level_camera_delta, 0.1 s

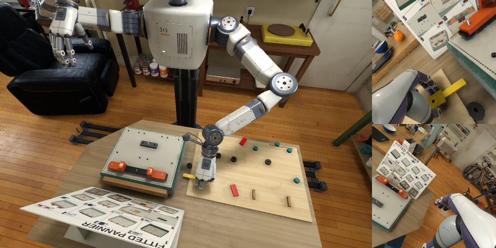R -370 321 572, 0 100 0, -21 0 -98, 96, tips 15 -12 123, 21 106 124, 4 106 125, -13 107 122, -28 104 102. L 59 749 289, 0 100 0, 24 0 97, 29, tips 15 -24 124, 24 -68 125, 6 -68 125, -10 -40 66, -21 -40 59. Base. Camera 772, 0 78 62, 100 1 0

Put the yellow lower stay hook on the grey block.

R500501499500500500500 L501503500500500500482t502478493i499509497m500509496r500500497l500500497 B500500500
